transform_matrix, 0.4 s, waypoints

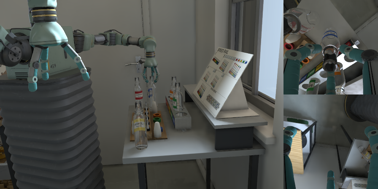R 378 -357 400, 0 0 -100, 0 100 0, 142, tips 0 -82 147, 71 41 147, -71 41 147. L 345 574 189, 0 0 -100, -12 99 0, 43, tips 0 29 147, 26 -15 146, -26 -14 147. Base. Camera 828 -875 516, -35 90 -27, 94 34 -7
right matrix: -1.000 0.000 -0.001 0.378 0.000 1.000 0.001 -0.357 0.001 0.001 -1.000 0.400; gripper: 0.142; thumb: 0.000 -0.082 0.147; index: 0.071 0.041 0.147; middle: -0.071 0.041 0.147
left matrix: -0.993 -0.117 -0.004 0.345 -0.117 0.993 -0.005 0.574 0.004 -0.004 -1.000 0.189; gripper: 0.043; thumb: 0.000 0.029 0.147; index: 0.026 -0.015 0.146; middle: -0.026 -0.014 0.147
base: 0.000 0.000 0.000

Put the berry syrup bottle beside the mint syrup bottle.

right matrix: -1.000 0.000 0.000 0.378 0.000 1.000 0.002 -0.358 0.000 0.002 -1.000 0.400
left matrix: -0.993 -0.117 -0.002 0.345 -0.117 0.993 -0.005 0.574 0.003 -0.005 -1.000 0.189; gripper: 0.030; thumb: 0.000 0.021 0.147; index: 0.020 -0.012 0.147; middle: -0.019 -0.011 0.147
